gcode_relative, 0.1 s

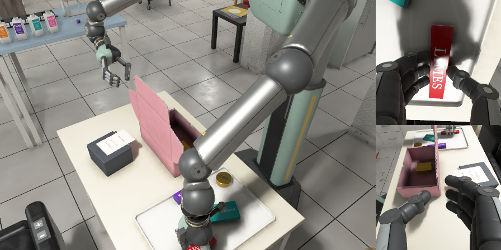R 651 -79 220, -22 84 -50, 97 26 0, 21, tips 0 -21 145, 23 19 146, 0 19 146, -23 19 146. L 586 533 26, 0 0 -100, -24 97 0, 24, tips 0 21 144, 23 -20 146, 0 -20 146, -23 -20 146. Base. Camera 735 883 805, -26 -71 -66, -94 34 0

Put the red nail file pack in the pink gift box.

T1 G91 G1 X0.0 Y0.0 Z0.0 A0.0 B0.0 C0.0 S21.6
T2 G91 G1 X0.0 Y0.0 Z0.0 A0.0 B0.0 C0.0 S8.8
